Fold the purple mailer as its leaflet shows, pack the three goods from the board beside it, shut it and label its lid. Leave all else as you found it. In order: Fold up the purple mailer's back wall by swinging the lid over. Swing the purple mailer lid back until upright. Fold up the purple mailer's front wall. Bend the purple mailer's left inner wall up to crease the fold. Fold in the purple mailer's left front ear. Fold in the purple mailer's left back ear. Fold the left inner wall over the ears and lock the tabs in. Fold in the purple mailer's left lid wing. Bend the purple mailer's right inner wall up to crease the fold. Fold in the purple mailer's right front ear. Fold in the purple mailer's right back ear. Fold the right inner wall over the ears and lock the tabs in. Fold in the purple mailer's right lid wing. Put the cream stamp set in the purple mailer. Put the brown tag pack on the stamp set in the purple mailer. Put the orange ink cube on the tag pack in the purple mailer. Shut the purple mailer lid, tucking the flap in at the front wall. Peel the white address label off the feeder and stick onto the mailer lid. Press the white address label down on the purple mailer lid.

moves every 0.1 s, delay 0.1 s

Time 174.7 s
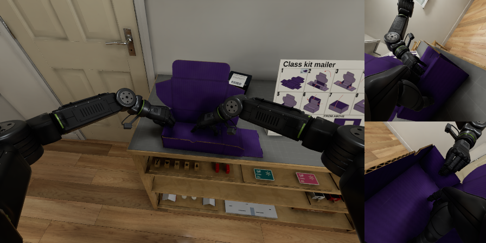C546 R529628358505599514402502520060t513491602i513591603m505536562r492533556l482532550e596569294 L491620359527593523404524516009t512472605i515450605m506450606r491461551l483466544e411572300 E506546

Lm498517491l500499499
Ri501500500
hold
Ri500499500
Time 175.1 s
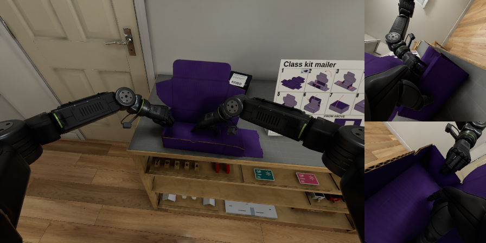C546 R529628357504599514402501520061t514490602i513591603m505536562r492533556l482532550e596569293 L491619359527593523404524516004t513469604i515453604m507453605r491461551l482465543e410571299 E506546

Ri500499500
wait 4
L500499500
L500502500t504468483i502512495m497512493r500501499l499499500
Ri500500499 L500504500t503471486i502510496m498511494
L500506500t503473487m499510494
